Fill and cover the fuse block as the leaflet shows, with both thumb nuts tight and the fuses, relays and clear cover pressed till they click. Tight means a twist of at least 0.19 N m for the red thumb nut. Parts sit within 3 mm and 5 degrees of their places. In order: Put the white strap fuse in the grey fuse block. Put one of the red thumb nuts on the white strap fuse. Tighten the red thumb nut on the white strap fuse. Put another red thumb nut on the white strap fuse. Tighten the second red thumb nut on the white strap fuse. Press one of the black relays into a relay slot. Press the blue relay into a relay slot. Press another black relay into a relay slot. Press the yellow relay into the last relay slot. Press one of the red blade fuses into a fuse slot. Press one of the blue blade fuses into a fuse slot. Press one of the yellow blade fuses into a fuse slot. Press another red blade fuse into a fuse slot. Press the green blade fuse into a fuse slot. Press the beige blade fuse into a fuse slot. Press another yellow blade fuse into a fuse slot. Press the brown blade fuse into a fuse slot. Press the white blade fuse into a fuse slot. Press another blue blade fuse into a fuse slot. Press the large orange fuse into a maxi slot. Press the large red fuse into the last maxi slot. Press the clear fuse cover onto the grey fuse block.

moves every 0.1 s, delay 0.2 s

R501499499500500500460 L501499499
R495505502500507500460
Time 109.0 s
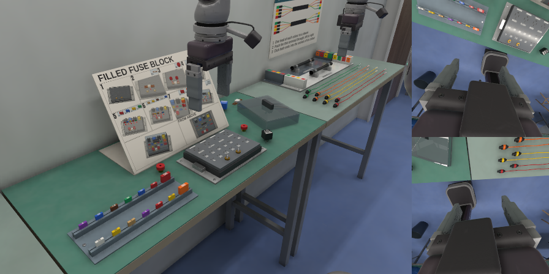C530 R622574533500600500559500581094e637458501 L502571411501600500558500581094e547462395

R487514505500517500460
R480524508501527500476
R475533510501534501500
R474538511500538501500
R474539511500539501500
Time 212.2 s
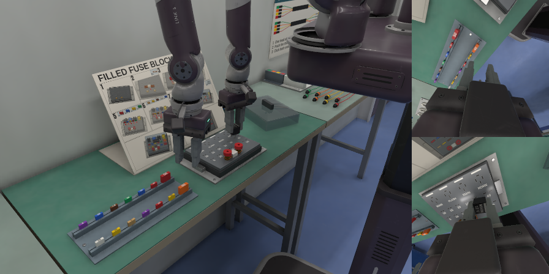C530 R520619472500600500582500558027e527493472 L489608407500600500595501468030e486480408

R495499497500488501500
R495498497500489500500
R494498497500488500500
R488498494499478500500
R482498490499466500500
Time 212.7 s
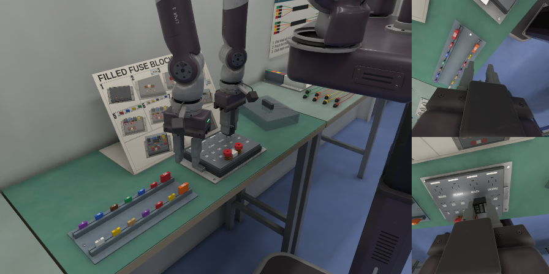C530 R516619470500600500565500576027e527493470 L489608407500600500595501467030e486480408

R479498488499460499500
R478499488500458500500
R477499489500459501500
R477499489500459501500
R478501488500458500500
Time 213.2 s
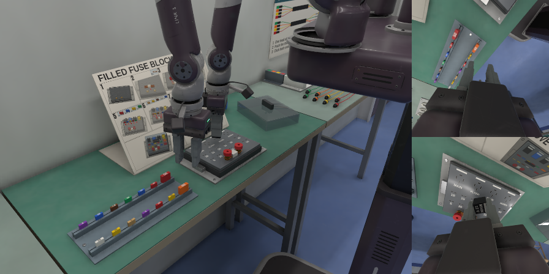C530 R507618465501600500516500599027e527495467 L489608407500600500595501467030e486480408

R478502489500459500500
R482504491500465501500
R489506494500474501500
R495504497500485501500
R499501499
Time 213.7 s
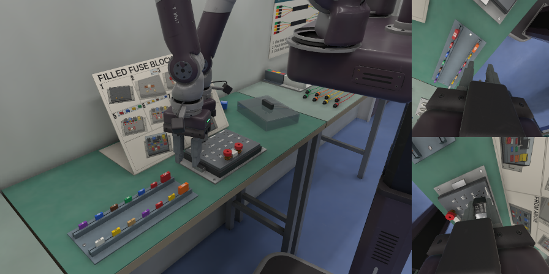C530 R494620459501600500438500578027e527502464 L489608407500600500595501467030e486480408

R502500500500499500500
hold
hold
R501501501
R501505501
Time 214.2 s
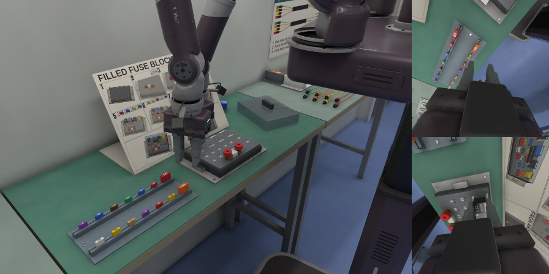C530 R492621458501600500427500569027e526504463 L490608407500600500595501467030e486480408

R501506501499500501500
R501506501
R501506501
R501506500
R501506500
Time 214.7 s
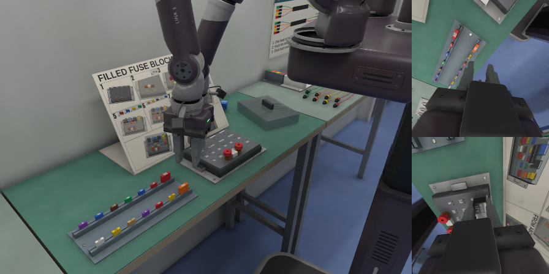C530 R492624458500600499427501569027e526506464 L490608407500600500595501467030e486480408

R501506500
R501507500500500500500
hold
R501506500
R501506500
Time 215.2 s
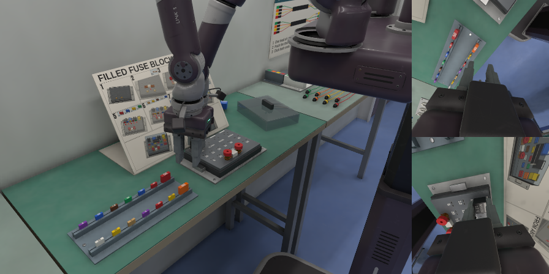C530 R492625458501600500427501569027e526508463 L490608407500600500595501467030e486480408

hold
hold
hold
R501500500
R501500500500500500510
R501500500500500500509
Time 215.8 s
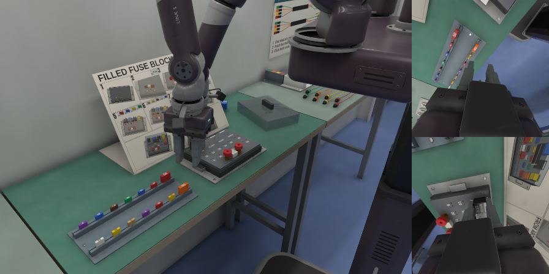C530 R492626458501600500427500569027e526509463 L490608407499600500595501467030e486480408

hold
hold
R502496500
R501485500
R503475503500501501500
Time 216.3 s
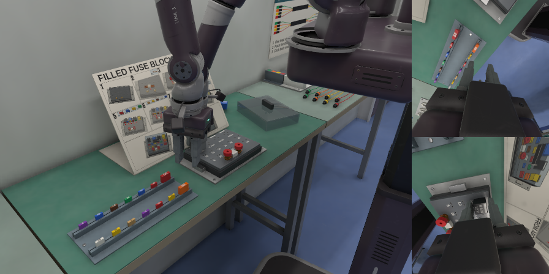C530 R492626458501600500427500569036e526509463 L489608407500600500595500468030e486480408

R512480515500505501500
R522490529500510500508
R528496539500514499500
R531497544500516499500
R532498545500516500500
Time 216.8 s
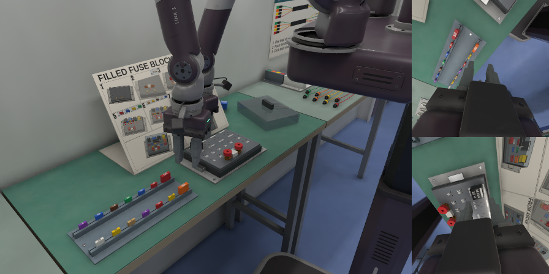C530 R497618464499600500433500574044e526498468 L489608407500600500595500468030e486480408

R531499546500515500500
R530500547500516499500
R529501548501516500500
R527502549501516500500
R523502550500516500500
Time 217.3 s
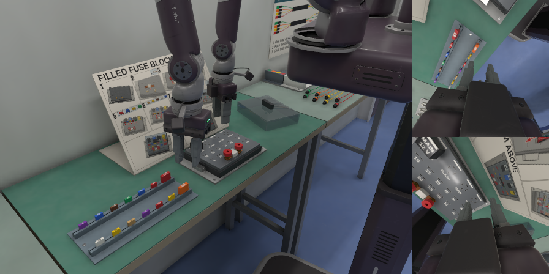C530 R511618487500600499455501589044e528493487 L489608407500600500595500467030e486480408

R519503551500516500500
R514504552500516500500
R506506554500516500500
R498506554500516500500
R492507553500516500500
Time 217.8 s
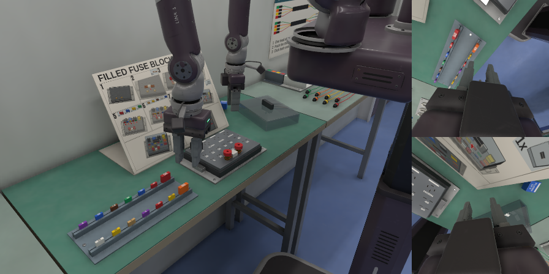C530 R524619517500600500488500599044e535494511 L490608407500600500595501467030e486480407

R487507551501515500500
R486507541501512500500
R488506530501510500500
R493503515
R498500505
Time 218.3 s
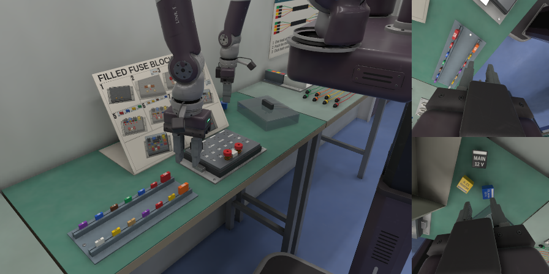C530 R519623544500600499516501599044e542503526 L490607407500600500595501468030e486480407

hold
hold
R501510499501501500500
R501520499
R501518500
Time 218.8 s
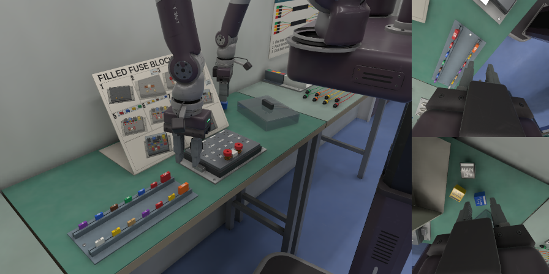C530 R517624548500600500520500598044e543506527 L490608407500600500595501468030e486480407

R501512500
R501506500
hold
hold
R501499499500500501460
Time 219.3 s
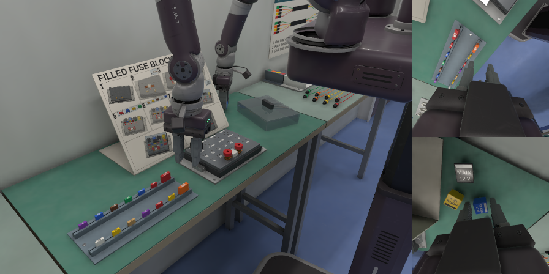C530 R517632548500600500521500598044e543514527 L490608407500600500595501467030e486480407

R501499499500500500460
R501499500500500500460
R501499500500500500490
R501499500500500500490
R500499500500500500490
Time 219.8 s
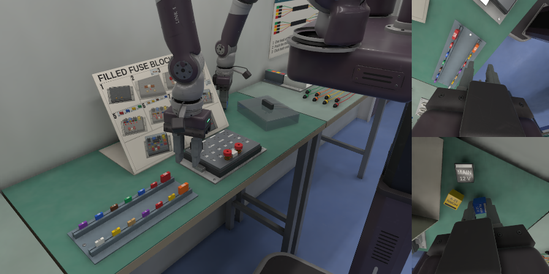C530 R517632548500600500521500598027e543514527 L490608407500600500595501467030e486480407

hold
hold
hold
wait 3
R501485500
R502473497500499501500
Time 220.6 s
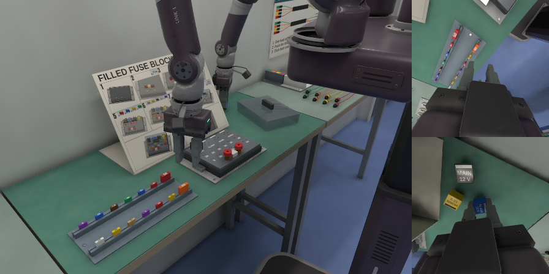C530 R517632548500600500521500598027e543514527 L490608407500600500595501467030e486480407

R506478484500495500500
R511488469500490499500
R513492459499486500500
R513493454499484500500
R512494452500484500500
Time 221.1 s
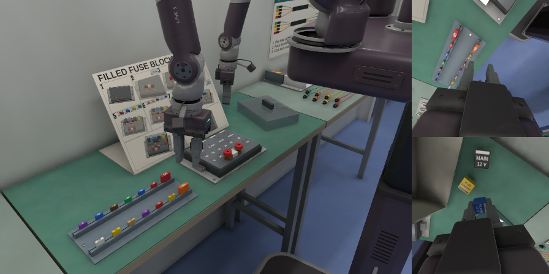C530 R520624539500600501511499599027e541503524 L490608407500600500595500468030e486480407

R510495451500484500500
R507495451499484499500
R503495451499484499500
R496495452500484500500e491496459
R491496452500484500500
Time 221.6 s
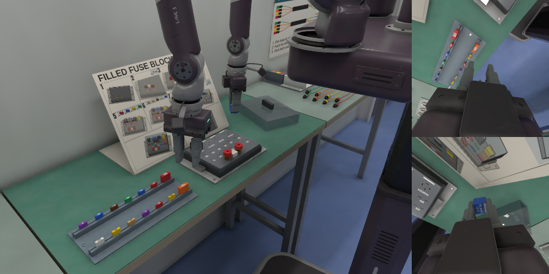C530 R525621513500600500480500598027e534496510 L490608407500600500595500467030e486480408

R486496454500484499500
R481497456500484500500
R476499458500484500500
R473500459500484500500
R471501460499484501500
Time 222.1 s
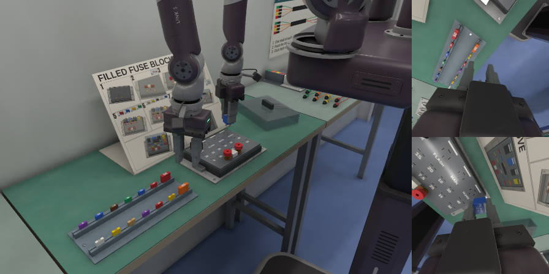C530 R517619487500600500451500587027e529494487 L490608407500600500595501467030e487480407

R471501463499484501500
R475502469499487501500
R481503478500490501500
R490502489
hold
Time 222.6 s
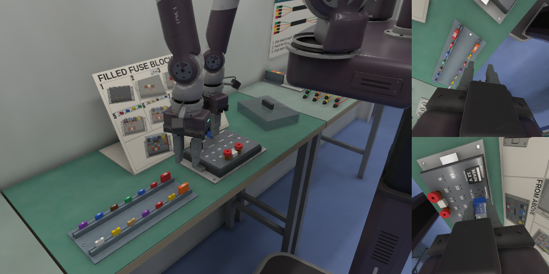C530 R502620468500600500429500571027e527498470 L489608407500600500595501468030e487480408

R500499500499500500500
hold
R501499500
R501500500
R501503500
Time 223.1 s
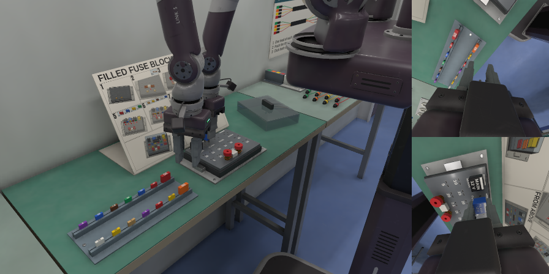C530 R500621466500600500427500569027e527500469 L490608407500600500595501467030e487480408

R502507501
R502508501
R501506501
R501506500
R501506500
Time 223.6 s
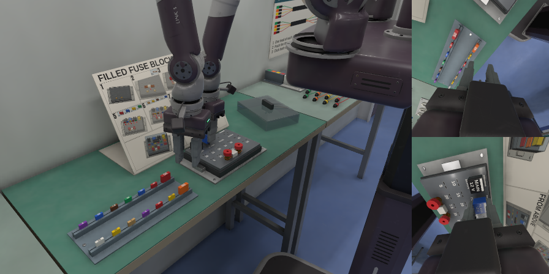C530 R500624466500600500427500569027e527502469 L490608407500600500595501468030e487480407

R501505500
R501505500
R501506500
R501507500
hold
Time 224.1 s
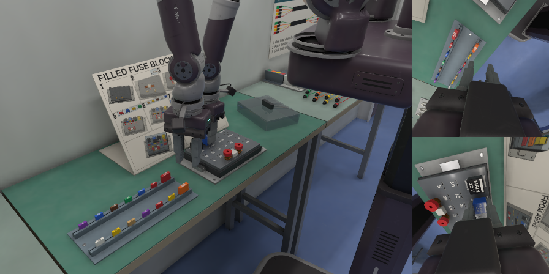C530 R500625467500600500427500569027e527504469 L490608407500600500595501467030e487480407

R501505500
hold
hold
R501501500
R501500500500500500510
R501499500500500500509
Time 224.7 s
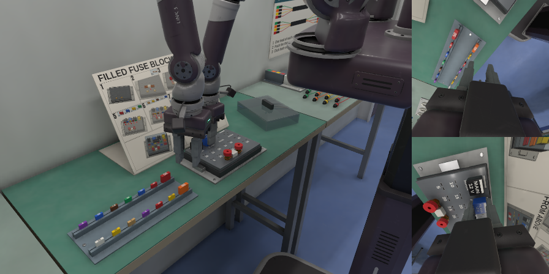C530 R500626467500600500427500569027e527505469 L490608407500600500595501467030e487480407

hold
hold
R502495500 L501499500500498500486
R501476500 L498499502500489500500
R502459503 L494500503500479500500
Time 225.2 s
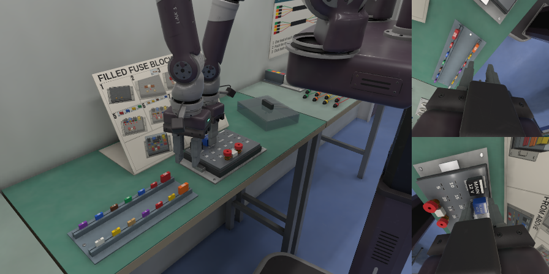C530 R500626466500600500427500569036e527505469 L489608407500600500595500468029e487480407

R509467515500505500500 L491502504500470500500
R516484529500511500508 L490505506500465500500
R520494540500515500500 L488507506500463500500
R522497546500517500500 L488508506500462500500
R522498546501517499500 L489508505501462500500
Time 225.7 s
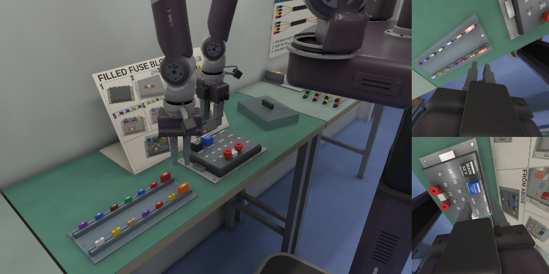C530 R504613475499600500435500576044e529491474 L485610409500600500598500518016e486482409

R522499546501517499500 L490508505501462500500
R523500546500517500500 L489508504500462501500
R522500547500517500500 L489508505500462501500
R521501547501517499500 L490508505500462500500e494510504
R519502548501517500500 L490509505501462500500e493511504
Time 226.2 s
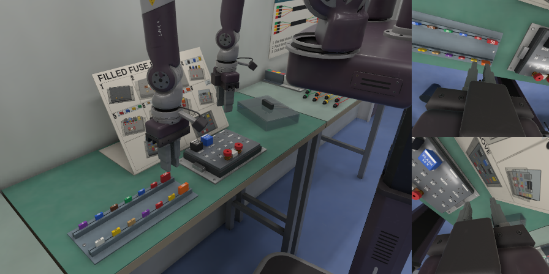C530 R515612498499600500460500592044e532488494 L478614412500600500566500575016e484487411

R516503549501517502500 L490509505501463501500
R514504549502517504500 L490509505501463501500
R510505551503517506500 L490509504500462500500e495511502
R503507551503517508500e509506519 L490510504500462500500e498513503
R489511546502517509500 L490510504500462500500
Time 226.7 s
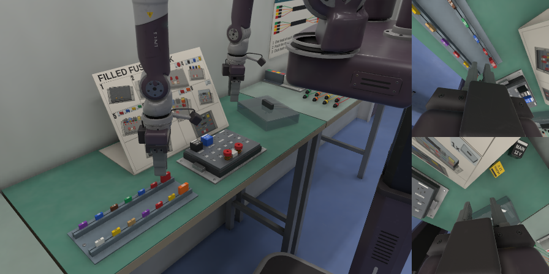C530 R524614527496600502495498600044e540490515 L472621415500600500492500600016e482493412

R476513539501517510500 L490510504500464500500
R464512526501516510500 L493509503500470500500
R457511514501516509500 L496507501500478500500
R460510506500514507500 L498504500500488500500e518509498
R470508502499510504500 Le513504499
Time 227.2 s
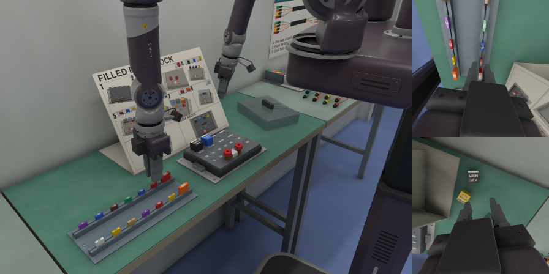C530 R512621547482598508527497596044e545500524 L467626417500600500432500574016e477499414

R485503500
R495499500500501502500
L502500500499500500500
hold
hold
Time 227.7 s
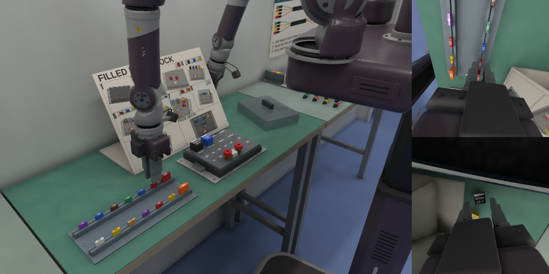C530 R501624548478597510539500592044e541508523 L466627417500600500428500569016e478501414

R500509499500501500500
R500519499
R500519499
R501512499
R501505499
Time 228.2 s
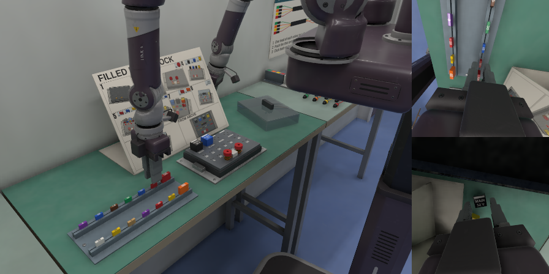C530 R501629548478597510540500592044e541512522 L466627417500600500428500569016e478500414

hold
hold
R502499500500500500460
R502499500500500500460
R501499500500500500473
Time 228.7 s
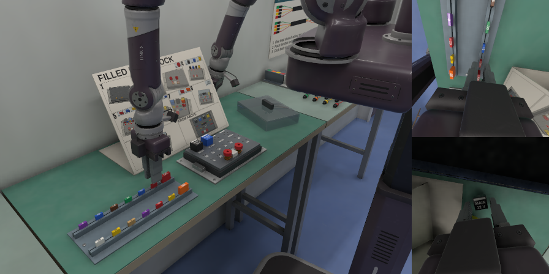C530 R500632548478597510540500592039e541516522 L466627417500600500428500569016e478500414

hold
hold
hold
R501481500
R504465500500501500500
R518469496499502499500
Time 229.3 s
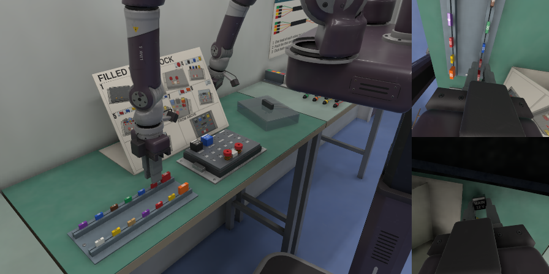C530 R501632548478597510539500592027e541516522 L466627417500600500428500569016e478501414

R534481492498504497500
R544489487497505495500
R549493480496505493500
R545495470495505493500
R537496461495505492500
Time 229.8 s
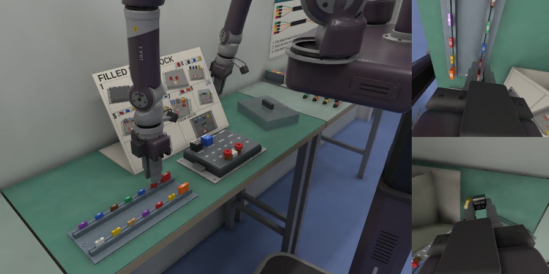C530 R509619546481598509544500590027e544499523 L466627417500600500428500569016e478501414

R524498455496505492500
R511500453496505493500
R502501452497505494500
R495501451499505497500
R490500455501505500500
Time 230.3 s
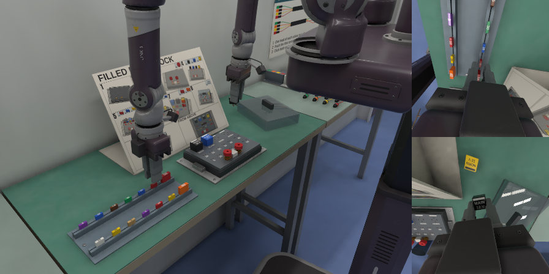C530 R527617524495600503553500585027e541492516 L466627417500600500428500569016e478501414

R488500461502504503500
R487500464503504506500
R485500461504504507500
R482500457505505507500
R480501455505505508500
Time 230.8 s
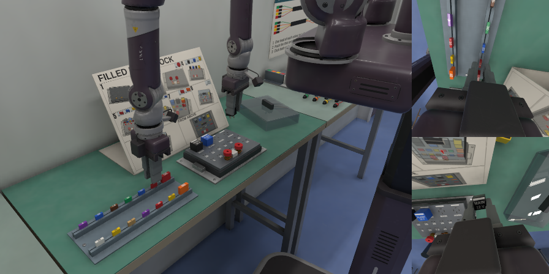C530 R521618501495600506561498579027e533492495 L466627417500600500428500569016e478501414

R479502456505505508500
R484503463503504506500
R488503471501503504500
R493501484
hold
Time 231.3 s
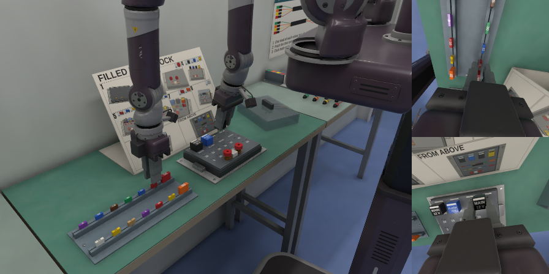C530 R511620478484597517568499573027e530495468 L466627417500600500428500569016e478501414

R501499500500500500500
hold
hold
R501500500
R501502499
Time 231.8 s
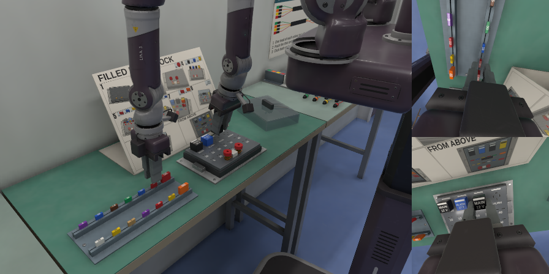C530 R509620474482597517569500572027e530496464 L466627417500600500428500569016e478501414

R501504498
R501506499500499501500
R501506500
R502505500500500500500
R502505500
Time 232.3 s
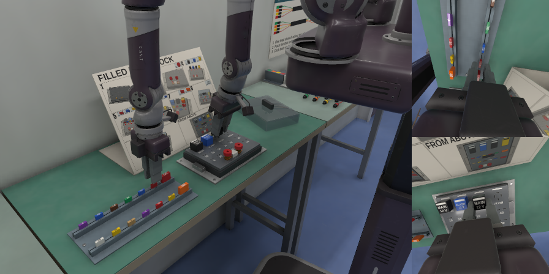C530 R509622473482597517569500573027e530498464 L466627417500600500428500569016e478501414

R501506500
R501506500
R501505500
R501506501
hold
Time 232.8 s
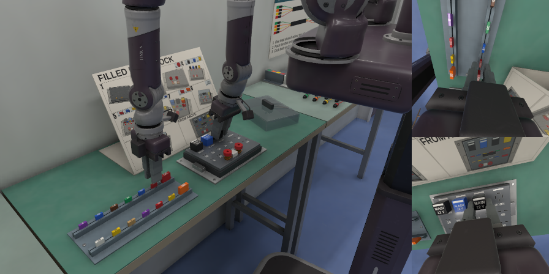C530 R509625473482597518569500573027e529501463 L466627417500600500428500569016e478501414

R501506500
R501505500
R501505500
hold
hold
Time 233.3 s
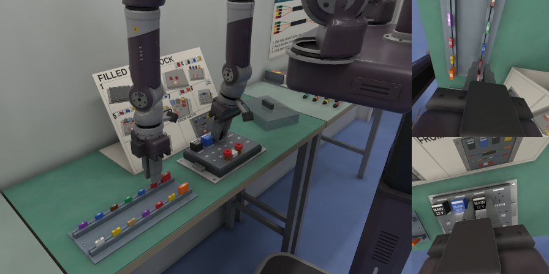C530 R509626473482597518569499572027e529502463 L466627417500600500428500569016e478501414

R501499500
R501500500499500500510
R501500500500500500509
R502499500500500500500
hold
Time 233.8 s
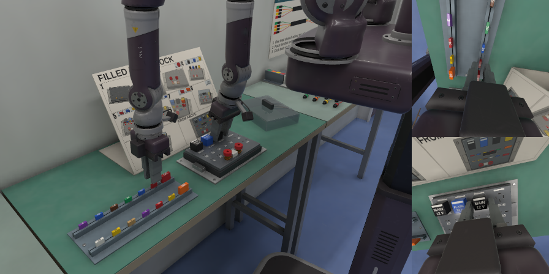C530 R509626473482597517569500572037e529502464 L466627417500600500428500569016e478501414

R502497501
R501486501
R502476503500498500500
R509480517500491497500
R517491533499483493508
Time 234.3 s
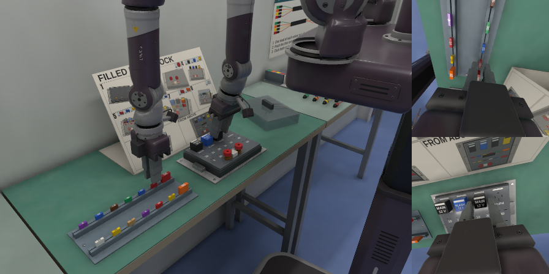C530 R509622473482597517569500573036e530499464 L466627417500600500428500569016e478501414

R522497543497478491500
R525499548496475489500
R524500549495474489500
R523501549494473490500
R520501550495473494500
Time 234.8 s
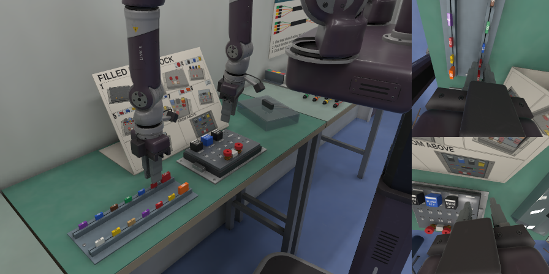C530 R518618494492599507536496593044e531492484 L466627417500600500428500569016e478501414

R517502551496474499500
R510504550496475504500
R501506548496475509500
R485507543497475512500
R469508538498475512500
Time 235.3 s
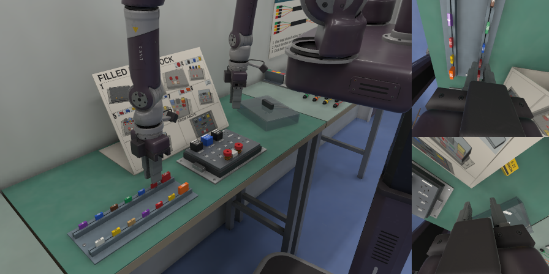C530 R525619522494600495486505599044e543495512 L466627417500600500428500569016e478501414

R465509527500478510500
R470509517501483507500
R481505508501490504500
R494500501501497502500
R499498499
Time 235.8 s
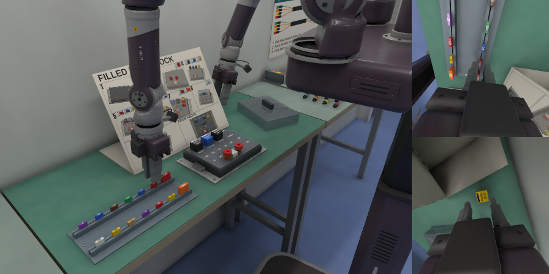C530 R511624538481597487448502586044e550508522 L466627417500600500428500569016e478501414

hold
hold
hold
hold
R500500499
